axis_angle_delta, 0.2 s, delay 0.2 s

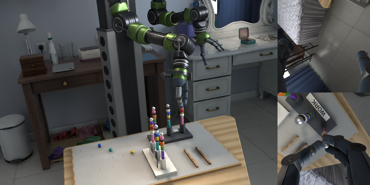R 628 -191 170, 0 0 -100, -54 84 0, 1, tips 0 -10 145, 12 9 146, -12 9 147. L 438 224 246, 65 0 -76, -75 6 -65, 126, tips 0 75 145, 12 -74 147, -12 -74 147. Base. Camera 1452 -957 670, -77 52 -37, 59 81 -9

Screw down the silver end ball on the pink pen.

right position: 0.0 0.0 0.0; rotation: -0.01 0.01 1.00 1.6; gripper: 0.0; thumb: 0.0 0.4 -0.1; index: 0.0 -0.1 -0.1; middle: 0.0 -0.4 -0.1
left position: 0.0 0.0 0.0; rotation: -0.17 0.98 -0.07 0.1
